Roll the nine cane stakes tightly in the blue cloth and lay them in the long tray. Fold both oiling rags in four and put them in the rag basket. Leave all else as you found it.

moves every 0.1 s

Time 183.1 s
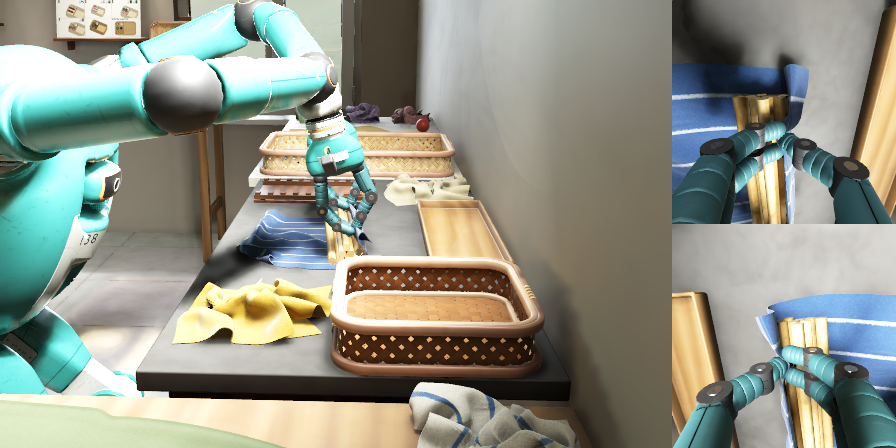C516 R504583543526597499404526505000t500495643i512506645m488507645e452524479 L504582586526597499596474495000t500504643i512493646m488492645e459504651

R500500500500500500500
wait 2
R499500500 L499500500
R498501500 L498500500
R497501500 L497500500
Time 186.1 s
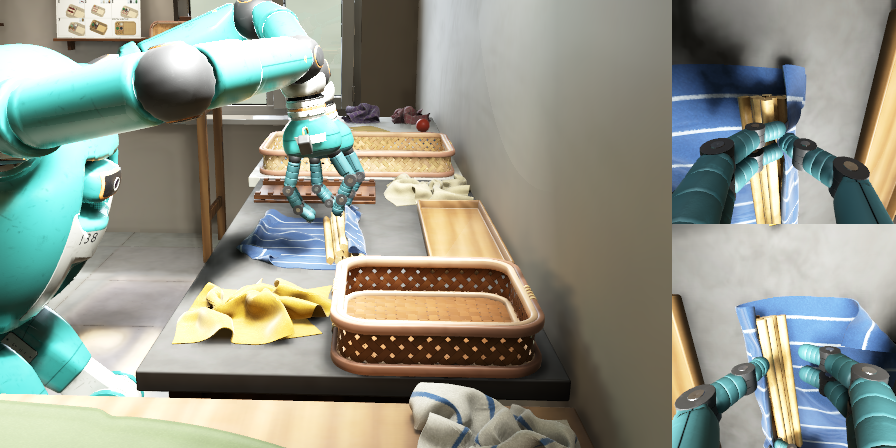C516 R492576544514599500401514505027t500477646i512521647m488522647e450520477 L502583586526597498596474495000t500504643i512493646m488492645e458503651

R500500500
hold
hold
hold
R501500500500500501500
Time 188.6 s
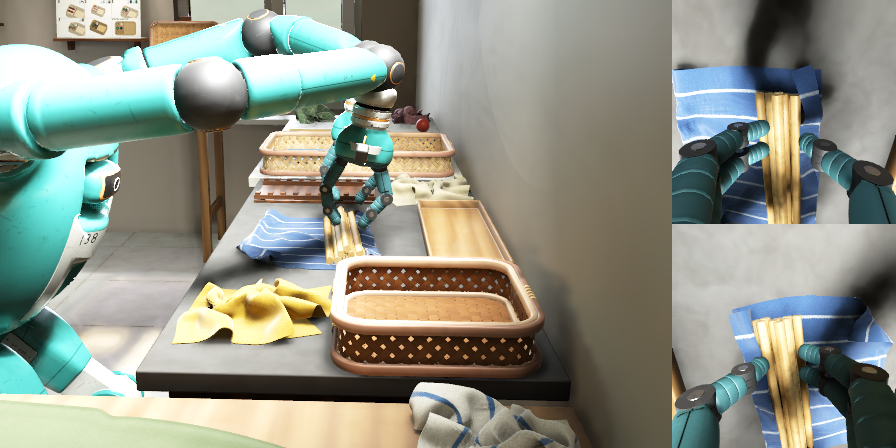C516 R504580543481598501402481505027t500477646i512521647m488522647e458525494 L504579586486599500599514494027t500523645i512479647m488479646e464513640

R502502500500500502500 L502501500501500505500
L501500500
R500500500
hold
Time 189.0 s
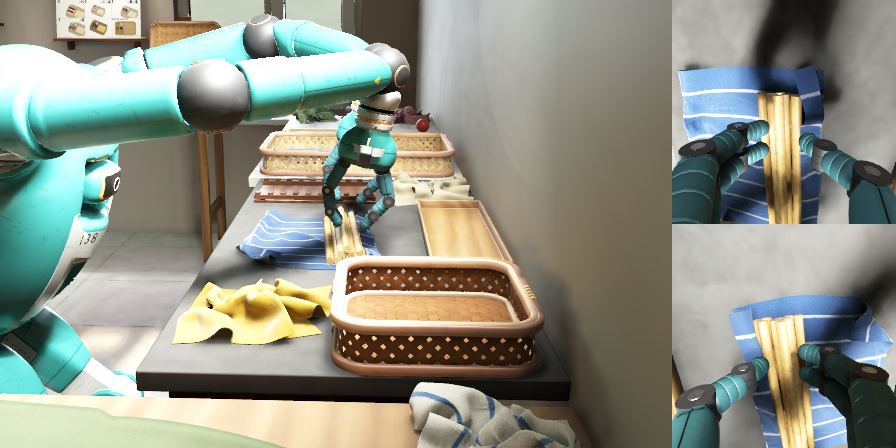C516 R504580543479598501402479505027t500477646i512521647m488522647e459526495 L505580586479598501598521494027t500523645i512478647m488478647e465514638

hold
Rt500498500i500502500m500501500 Lt500502500i500499500m500499500
R499501500500500499500t500496500i500504500m500504500 L499501500500500499500t500504500i500496500m500496500
R498501500500500498500t500496500 L498501500500500498500
R498502500500500497500t500497500i500503500 L497501500500500498500t500504500i500496500m500496500
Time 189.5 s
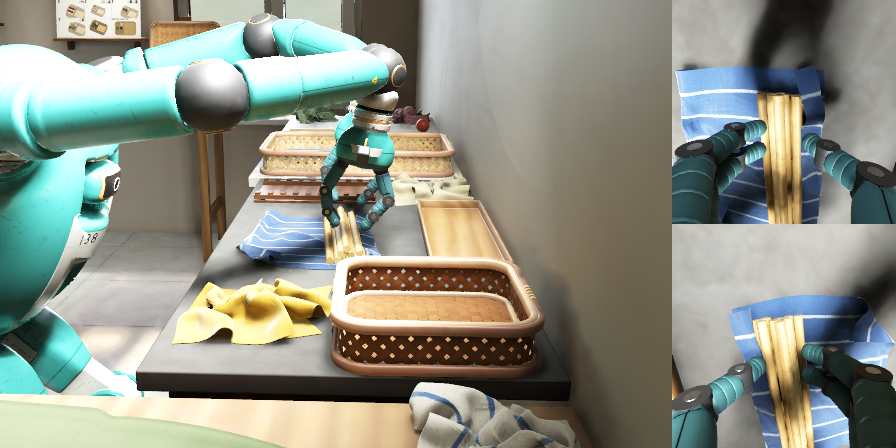C516 R504581543481598501402481505034t500474646i512525647m488525647e458526494 L504580586481598501598519494034t500526645i512475647m488475647e465514638

R498502500500500497500t500496500i500504500m500504500 L497501500500500497500t500504500i500496500m500496500
R498502500500500497500i500504500 L497502500500500497500t500504500i500496500m500496500
R497502500500500497500t500494500i500506500m500506500 L497502500500500497500t500505500i500494500m500495500
R497502500500500498500t500497500i500503500m500503500 L497501501500500497500i500496500
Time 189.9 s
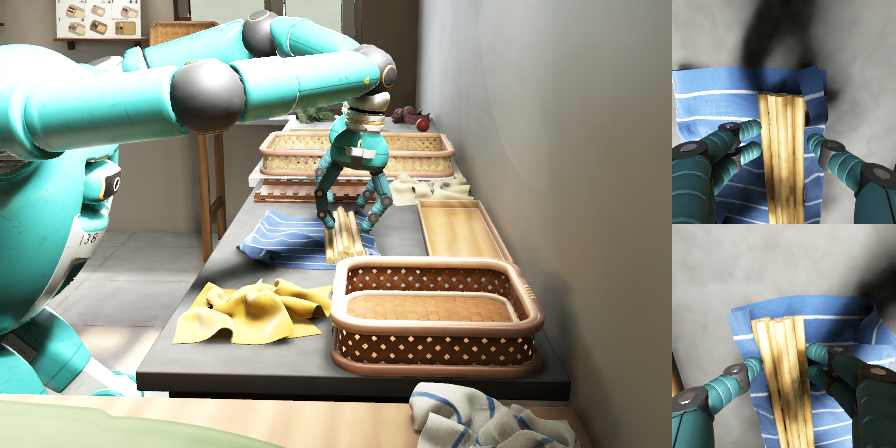C516 R503581543486599501401486505043t500469646i512530647m488530647e458526491 L503581586486599501599514494044t500531645i512470647m488470647e464513641

R498502500500500498500t500494500i500506500m500506500 L497501501499500497500t500506500i500494500m500494500
R498502500500500497500t500497500i500503500m500503500 L497502500499500497500t500504500i500497500m500496500
R497502500500500497500t500493500i500507500m500507500 L497502500500500497500t500506500i500494500m500494500
R497501500500500497500t500497500i500503500m500504500 L497501500500500498500t500503500i500496500m500496500
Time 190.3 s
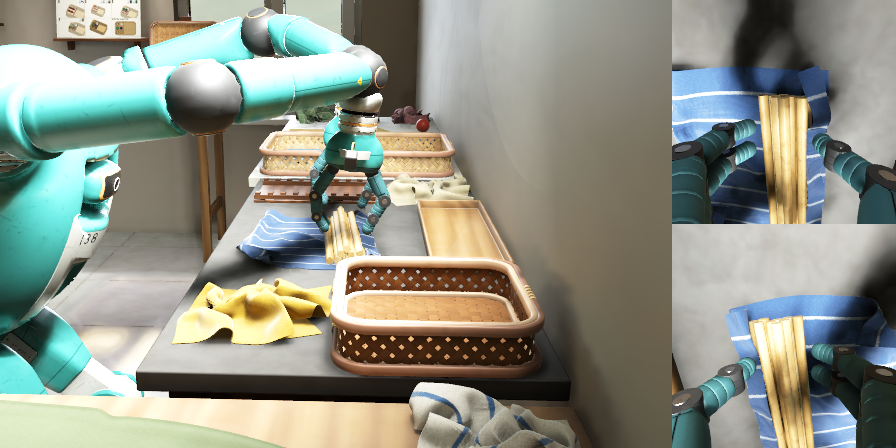C516 R502582544489599501401489505051t500465646i512534647m488534647e457526489 L502581586490599501599510494053t500536645i512466647m488466647e463511644

R498501500500500497500t500493500i500507500m500507500 L497502500500500498500t500506500i500493500m500493500
R498502500500500497500t500497500i500504500m500504500 L497502500500500497500t500503500i500496500m500496500
R498503500500500497500t500493500i500507500m500507500 L497502500500500497500t500506500i500494500m500494500
R498504500500500498500t500497500i500504500m500503500 L497503500500500497500t500504500
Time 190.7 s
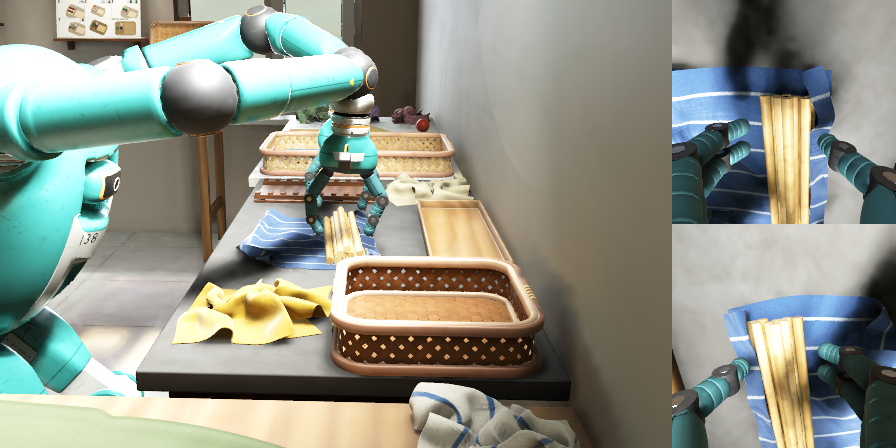C516 R501583544494600501400494505066t500458646i512541647m488541647e456525486 L500583586494600500600506494065t500542645i512459647m488459647e462510646

R498505500500500498500t500494500i500506500m500506500 L498505500t500506500i500494500m500494500e498496501
R499506500m500504500 L499506500500500498500t500504500i500497500m500496500
R499506500499500498500t500494500i500506500m500506500 L499506500t500506500i500495500m500495500
R498507500 L499506500500500499500t500504500
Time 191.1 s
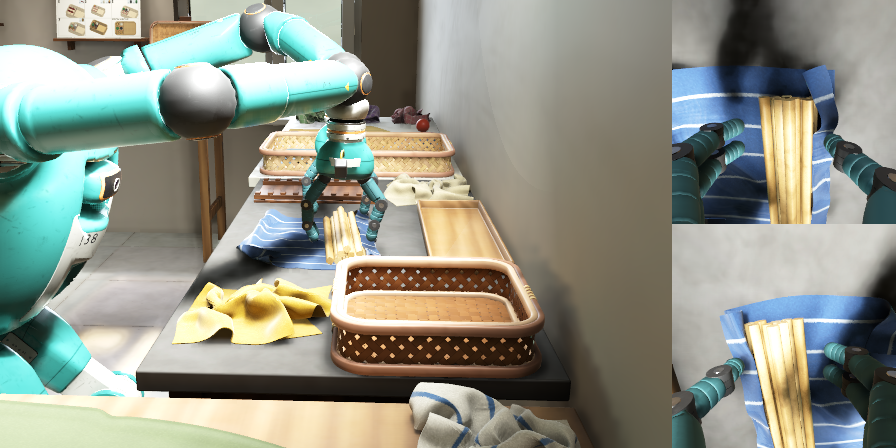C516 R500586544497600500400497505077t500453646i512546647m488546647e456526485 L500585586497600500600503494076t500548646i512454647m488454647e462509646

R499507500500500499500t500496500i500504500m500505500 L498507501500500499500t500504500i500495500m500496500
R500507500 L499508500m500497500
R499507500 L499508500
R499507500500500499500 L499507500500500499500
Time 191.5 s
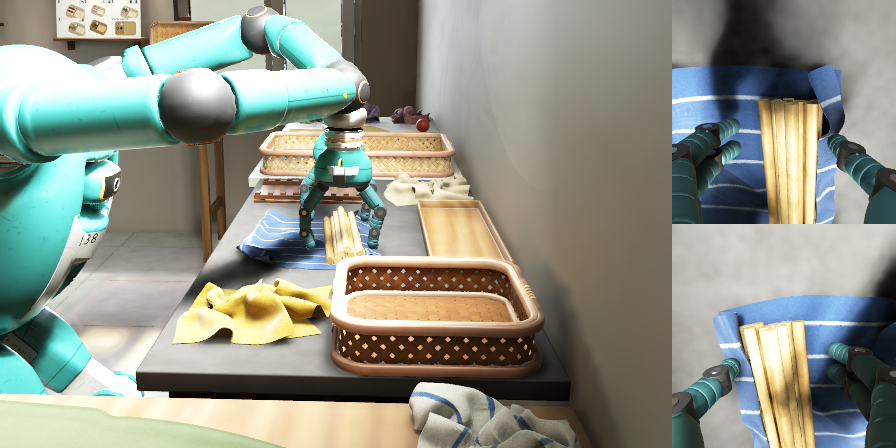C516 R500589544498600500400498505082t500450646i512549647m488550647e455528484 L499588586498600500600502494082t500550646i512451647m488451647e462510646

R500507500 L500507500
R500507500t500499500i500501500 L500507500t500501500i500499500m500499500
R500506500 L501505500
R501504500t500497500i500503500m500502500 L501503500t500502500i500498500m500497500
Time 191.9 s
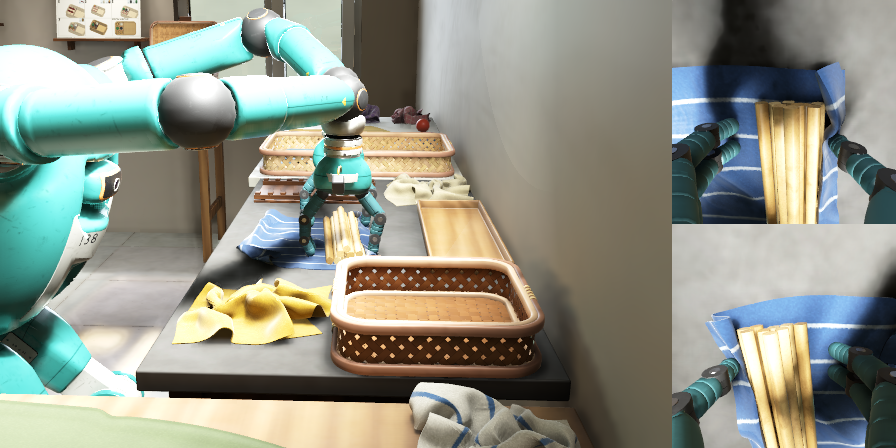C516 R500591543499600500400499505083t500449646i512549647m488550647e455529484 L499591586499600500600501494083t500551646i512450647m488450647e463512646

Lt500502500m500498500
R501500500t500496500i500504500m500504500 L501501500t500504500i500496500m500496500
R502500500 L502501500
R503500500t500496500i500504500m500504500e501497503 L503501500t500503500i500496500m500497500
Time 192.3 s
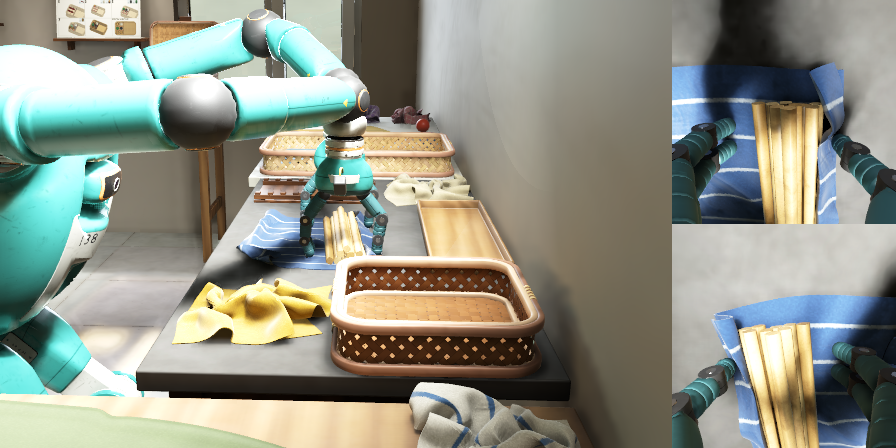C516 R501592544499600500400498505091t500445646i512553647m488553647e456530484 L500591586499600500600501494091t500555646i512447647m488447647e463512646

R503500500m500504500 L503500500t500504500i500496500m500496500
R503500500t500497500i500504500 L503500500
R503502499t500496500i500504500m500504500 Lt500504500i500496500m500495500
R503501499 L503500499t500503500
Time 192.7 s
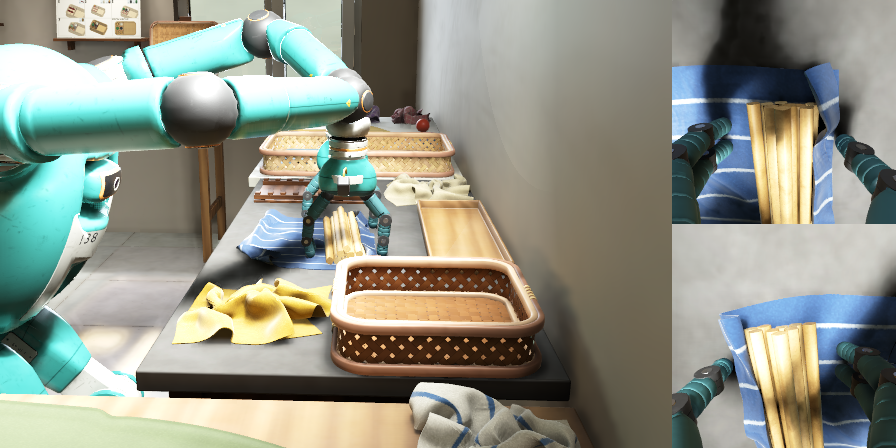C516 R502592543499600500400498505098t500442646i512557647m488557647e456529485 L501591586498600500600502494097t500558646i512443647m488443647e463512646

R502500500t500495499i500504499m500504499 L503500499t500505500i500495500m500495500
R503500500i500504499m500504499 L503500500t500503500i500497500m500497500
R503500500t500495500i500505500m500505500 L502500500t500505500i500495500m500496500
R502500500t500498500i500503500m500503500 L502501500
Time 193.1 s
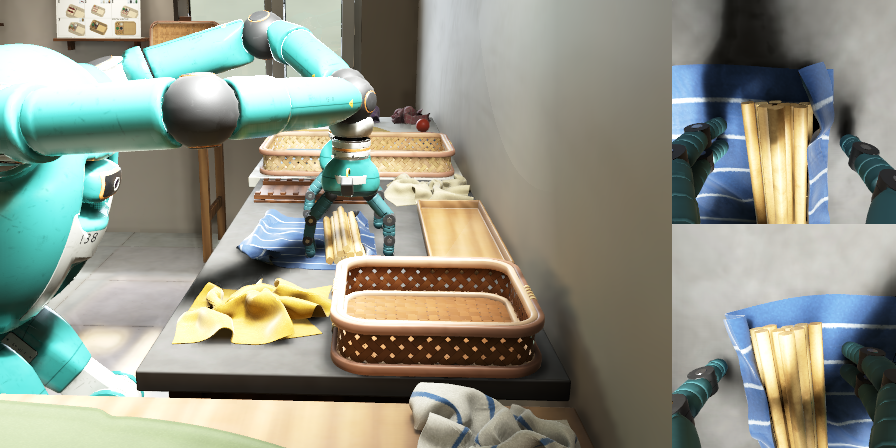C516 R503592543499600500400499505109t500436645i512563647m488563647e456529486 L502591586498600500600502494108t500563646i512438647m488438647e463513645

R502500500t500496500i500505500m500505500 L503501500t500505500i500495500m500495500
R503500500i500502500m500502500 L503500500t500503500
R503500500t500495500i500505500m500505500 L503500499t500504500i500495500m500495500
R503500500t500497500i500502500m500502500 L503500500t500503500
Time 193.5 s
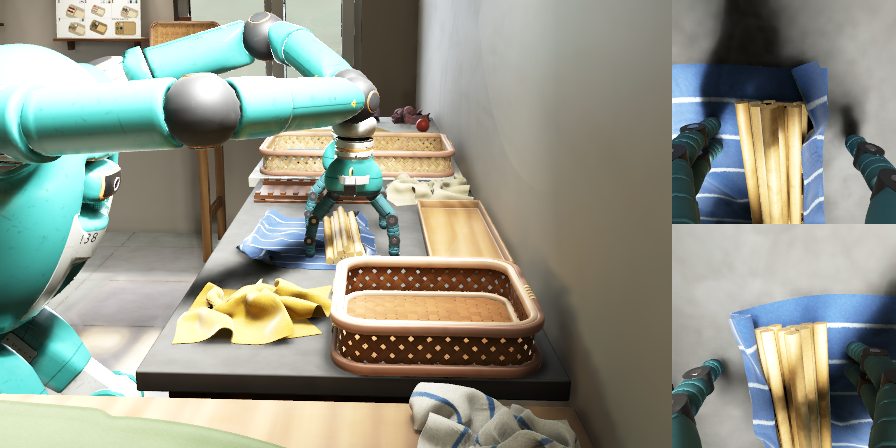C516 R504592543499600500400499505118t500432645i512567647m488567647e456529487 L504592586498600500600502494119t500568646i512432647m488432647e464513644

R503501500t500495500i500505500m500505500 L503500500t500505500i500496500m500496500
R502500500t500497500i500502500m500502500 L503500500
R502500500t500495500i500505500m500505500 L502500500t500504500i500496500m500496500
R503500500t500498500i500502500m500502500 L502500500t500503500m500497500
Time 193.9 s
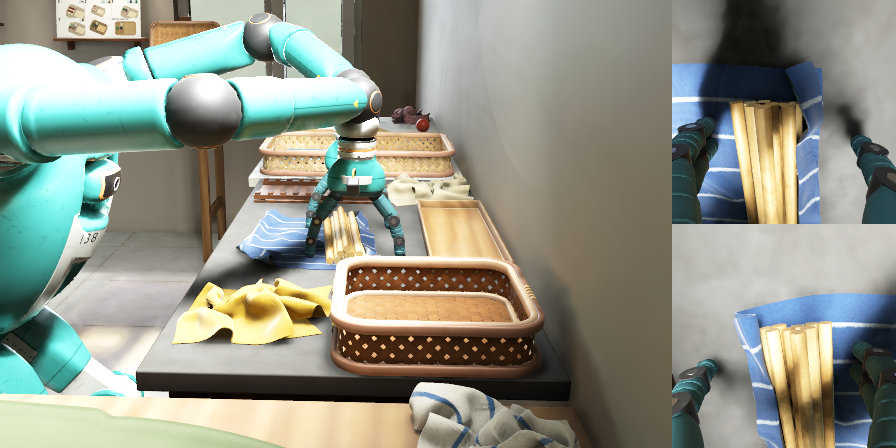C516 R505592543499600500400499505126t500428645i512571647m488571647e457530487 L505592586499600500600501494126t500573646i512428647m488429647e464514644

Rt500497500i500503500m500503500 Lm500497500
R501500500 L501501500i500499500m500499500
hold
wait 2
R500498500500500501500 L500497500500500501500
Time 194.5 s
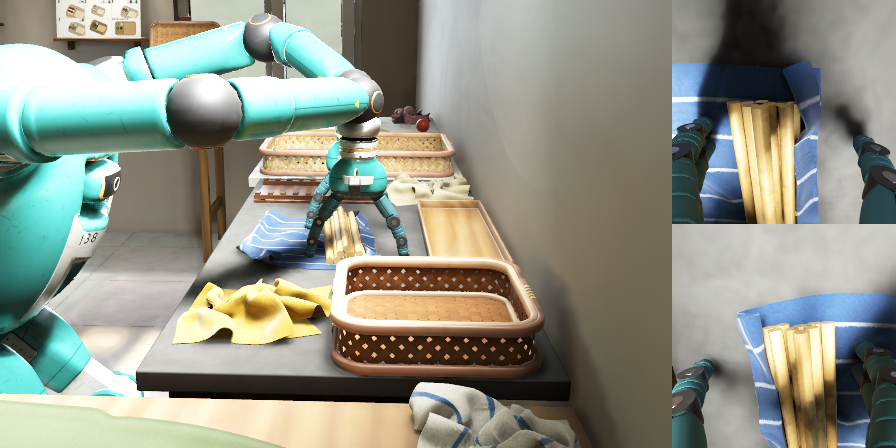C516 R506592543499600500400499505126t500425645i512574647m488574646e457530488 L505592586499600500600501494126t500575645i512426647m488426647e464514644

R499494500500500502500 L499494500500500502500
R497490500500500503500 L497490500500500503500
R495488500500500503500 L495488500500500503500
R490489501500500504500 L490489501500500504500
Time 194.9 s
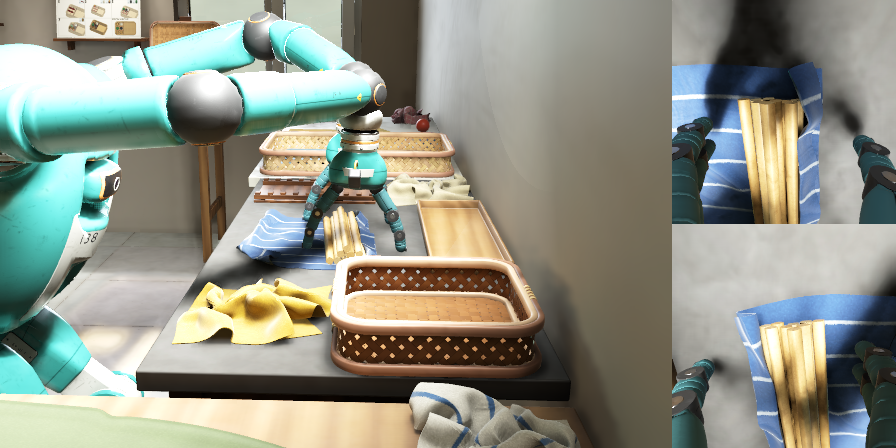C516 R505589543495600500400495505126t500425645i512574647m488574646e457528488 L504588586495600500600505494126t500575646i512426647m488426647e464513644

R485492501500500504500 L486492501500500504500
R482496500500500504500 L482496501500500504500
R481499500500500503500e496497491 L480499500500500503500
R484502501500500502500e497498493 L484501500500500502500
